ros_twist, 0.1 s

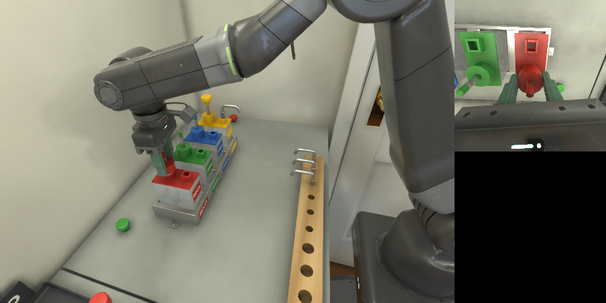R 643 21 157, 0 -1 -100, -13 99 -1, 40. Base. Camera 342 376 516, 29 -74 -61, -95 -32 -7

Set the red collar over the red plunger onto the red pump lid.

twist: {linear: {x: 0.001, y: -0.002, z: -0.020}, angular: {x: 0.00, y: 0.01, z: -0.63}}
gripper: {position: 0.025}
cmd_vel: {linear: {x: 0.000, y: 0.000}, angular: {z: 0.00}}
